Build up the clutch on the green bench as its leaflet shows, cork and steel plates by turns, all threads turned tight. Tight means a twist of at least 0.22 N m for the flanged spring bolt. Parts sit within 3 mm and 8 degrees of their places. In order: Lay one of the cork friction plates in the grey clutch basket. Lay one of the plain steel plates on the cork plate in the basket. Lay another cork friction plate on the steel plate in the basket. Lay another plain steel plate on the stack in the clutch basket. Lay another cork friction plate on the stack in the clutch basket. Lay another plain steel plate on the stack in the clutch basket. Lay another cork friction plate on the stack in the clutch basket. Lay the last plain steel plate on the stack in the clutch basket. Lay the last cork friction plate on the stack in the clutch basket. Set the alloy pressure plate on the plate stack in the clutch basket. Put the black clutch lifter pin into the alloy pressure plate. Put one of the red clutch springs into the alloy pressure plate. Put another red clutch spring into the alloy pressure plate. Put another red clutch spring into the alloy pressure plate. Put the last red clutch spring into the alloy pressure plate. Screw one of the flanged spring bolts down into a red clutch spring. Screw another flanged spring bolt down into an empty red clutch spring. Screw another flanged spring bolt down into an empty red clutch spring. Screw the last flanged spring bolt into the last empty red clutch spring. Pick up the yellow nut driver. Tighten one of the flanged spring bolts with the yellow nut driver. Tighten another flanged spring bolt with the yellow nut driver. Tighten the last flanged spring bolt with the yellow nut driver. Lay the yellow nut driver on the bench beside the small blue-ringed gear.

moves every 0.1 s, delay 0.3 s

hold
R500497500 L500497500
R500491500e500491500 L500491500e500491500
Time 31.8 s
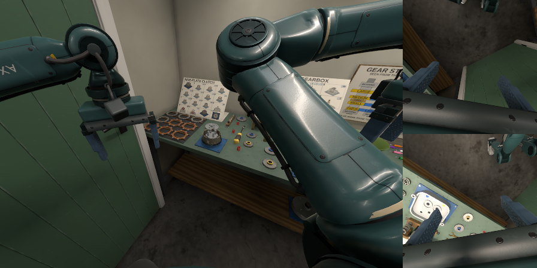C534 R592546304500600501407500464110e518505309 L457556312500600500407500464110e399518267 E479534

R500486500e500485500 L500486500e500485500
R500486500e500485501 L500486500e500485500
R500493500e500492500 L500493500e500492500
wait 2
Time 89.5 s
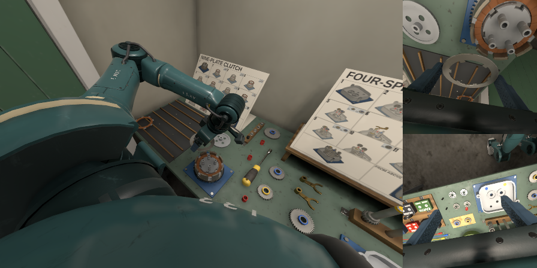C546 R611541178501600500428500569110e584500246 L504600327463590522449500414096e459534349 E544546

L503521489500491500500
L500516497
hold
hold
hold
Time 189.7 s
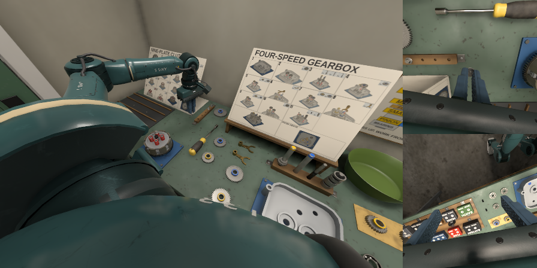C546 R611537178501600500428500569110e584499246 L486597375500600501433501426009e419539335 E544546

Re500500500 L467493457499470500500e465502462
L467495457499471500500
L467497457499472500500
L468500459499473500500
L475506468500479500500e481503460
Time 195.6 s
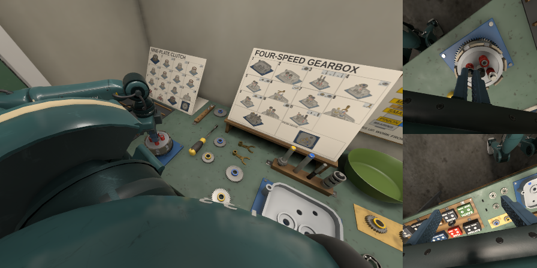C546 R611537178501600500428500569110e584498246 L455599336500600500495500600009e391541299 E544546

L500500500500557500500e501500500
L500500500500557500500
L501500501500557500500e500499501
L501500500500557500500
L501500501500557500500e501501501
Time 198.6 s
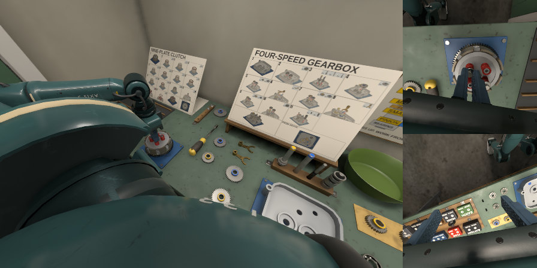C546 R611537178501600500428500569110e584499246 L456599336500600500435500576009e391536300 E544546

L501500500500499499507
L500500500500499500500
hold
L499500500500496500500e499505499
L500500500500477500500
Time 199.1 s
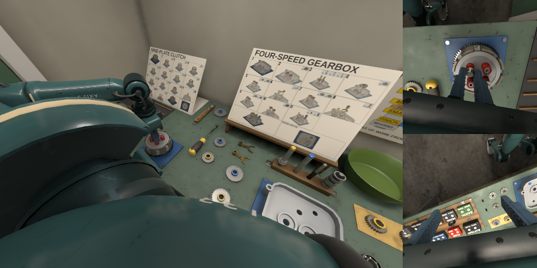C546 R611537178501600500428500569110e584499246 L456599336500600500436500577016e391536300 E544546

L500500500500456500500
L500500500500446500500e500501500
L500500500500444500500
L500500500500443500500
L500500500500443500500e499502501
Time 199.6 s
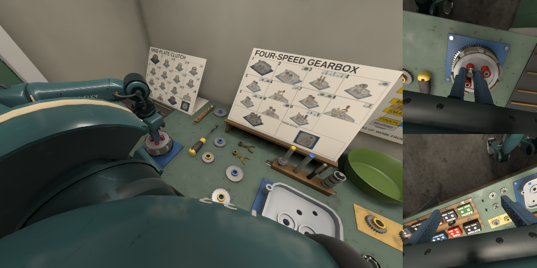C546 R611537178501600500428500569110e584499246 L456599336500600500406500534016e391537299 E544546

L500500500500443500500
L500500501501443500500e500502501
L500500500500443500500
L500500500500443500500e500502500
L500500500500443500500
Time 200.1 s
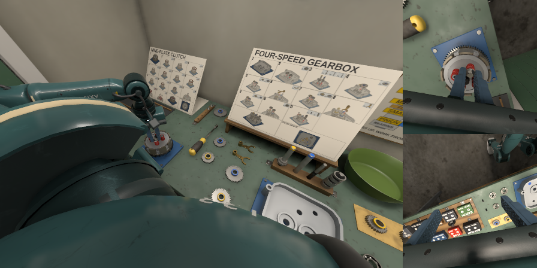C546 R611537178501600500428500569110e584499246 L456599336500600500416500446016e391538299 E544546

L500500500500443500500e499503500
L500500500500443500500
Re501500500 L500500500500443500500e500503499
L500500500501443500500
L500500500501443500500e501504499
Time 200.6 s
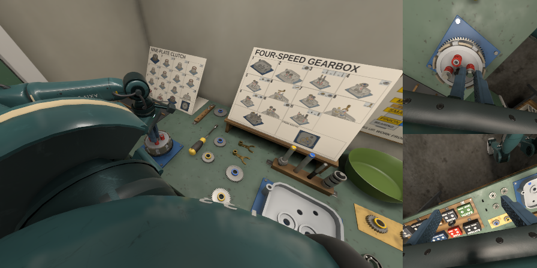C546 R611536178501600500428500569110e584498246 L456599336500600500514500401016e391538299 E544546

L500500500500444500500
L500500500500444500500
L500500500500443500500e500502500
L500500500500443500500
L500500500500443500500
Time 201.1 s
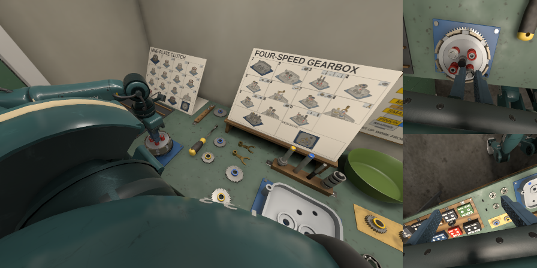C546 R611537178501600500428500569110e584499246 L456600337500600500587500451016e391540299 E544546

L500500500500443500500e500501500
L500500500500443500500
L500500500500443500500e499503499
L500500500500443500500
L500500500500444500500e501504500
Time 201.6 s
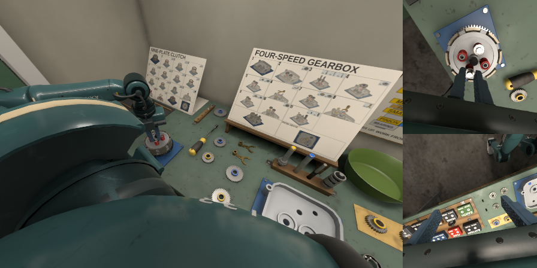C546 R611537178501600500428500569110e584499246 L456599336500600500581500559016e391540299 E544546

L500500500500444500500
L500500500501447500500
L500500500500466500500e500502500
L500500500500487500500
L500500500
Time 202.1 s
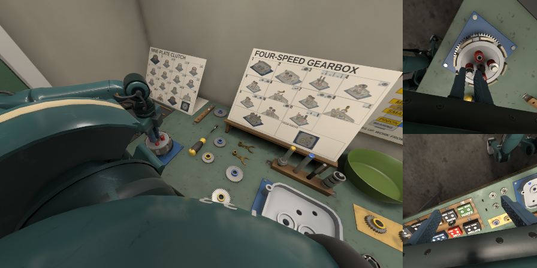C546 R611538178501600500428500569110e584499246 L456600336500600500503500600016e391541299 E544546

L500500500500500500484
hold
hold
hold
L500500500500504500500
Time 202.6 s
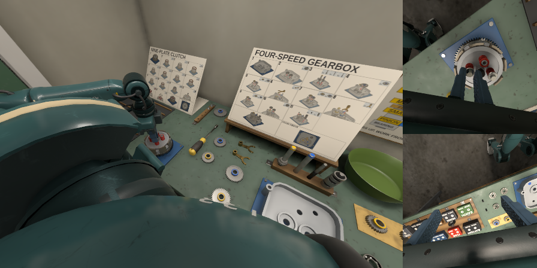C546 R611537178501600500428500569110e584499246 L456599336500600500482500598011e391541299 E544546

L500500500500523500500
L500500500500543500500e500498500
L500500500500554500500
L500500501500557500500e500500500
L500500501500557500500
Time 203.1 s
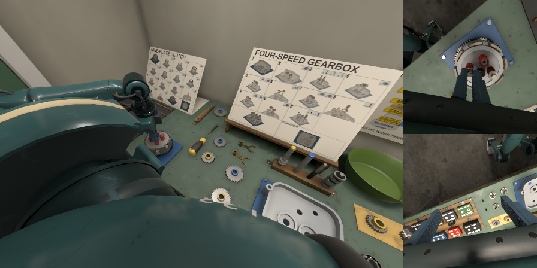C546 R611537178501600500428500569110e584499246 L456599336500600500504500600010e391541299 E544546

L500500501500557500500e501500501
L500500501500557500500
L500500501500557500500
L500500501500557500500e501500501
L500500501500557500500
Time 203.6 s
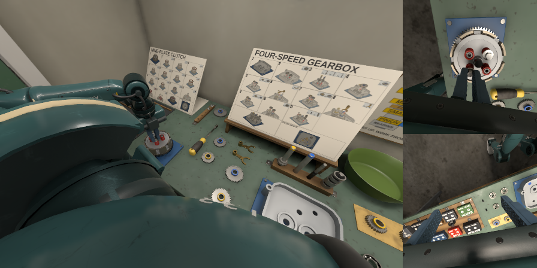C546 R611537178501600500428500569110e584499246 L456599336500600500587500549010e391540299 E544546

L501500501500557500500
L501500501501557500500e499499499
L501500501500557500500
L501500501500557500500
L501500501500557499500e500499498
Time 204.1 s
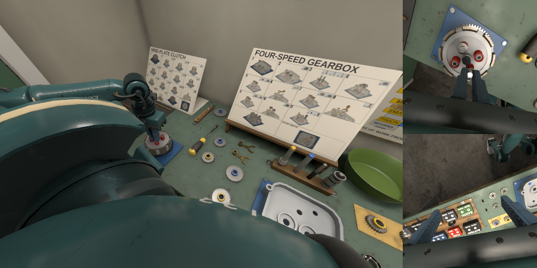C546 R611537178501600500428500569110e584499246 L455599336500600500581500442010e391539299 E544546

L501500501500557499500
L501500501500557499500e501500499
L501500500500557500500
L501500500500556500500e500500500
L501500500500557500500
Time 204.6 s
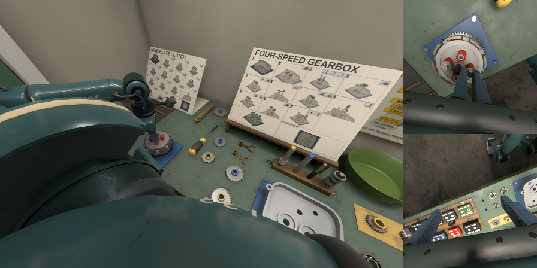C546 R611537178501600500428500569110e584499246 L455599336500600500502500400010e391538299 E544546

L501500500500557500500
L501500500499557500500e499498501
L501500500499557500500
L501500500500557500500e499501500
L501500500500557500500
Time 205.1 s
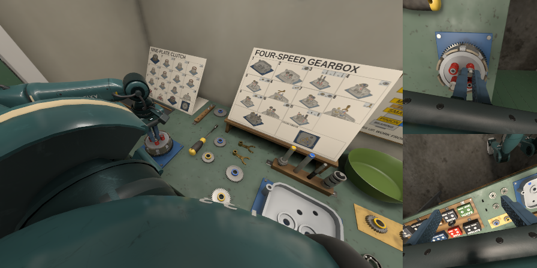C546 R611537178501600500428500569110e584499246 L455599337500600501416500446010e391537299 E544546

L501500500500557500500e501500501
L501500500500557500500
L500500500500553500500e500501500
L500500500500534500500
L500500500500513500500
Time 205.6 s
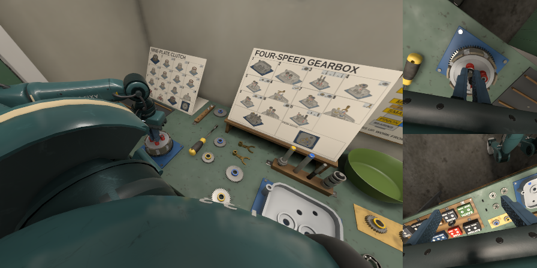C546 R611537178501600500428500569110e584499246 L456599337500600501411500545010e391537299 E544546

hold
hold
L500500500500500500510
L500500500500500500506
hold
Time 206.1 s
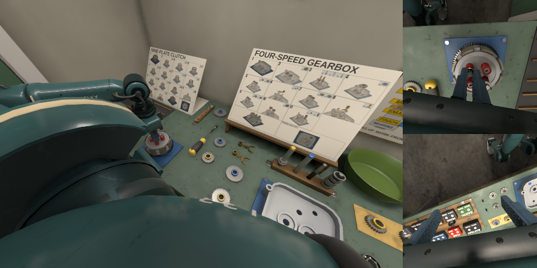C546 R611537178501600500428500569110e584499246 L456600336500600501436500577010e391537299 E544546

hold
L500500500500496500500
L500500500500477500500
L500500500500457500500
L500500500500446500500e500502501
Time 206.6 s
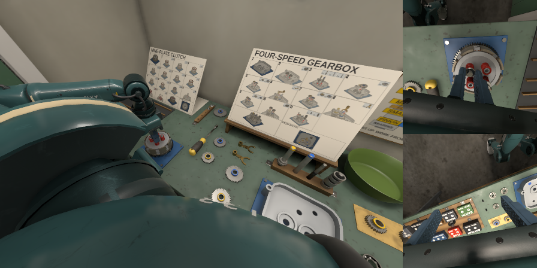C546 R611537178501600500428500569110e584499246 L456600336500600501434500575016e391537299 E544546

L500500500500443500500
L500500500500443500500e499503500
L500500500500443500500
L500500500500443500500e499503500
L500500500500443500500
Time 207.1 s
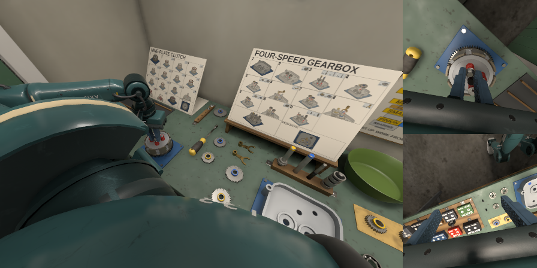C546 R611537178501600500428500569110e584499246 L456600336500600500401500484016e391537300 E544546

L500500500500443499500
L500500500501443500500e500501500
L500500500501443500500
Re501500500 L501500500500444500500e500504500
L500500500500444500500
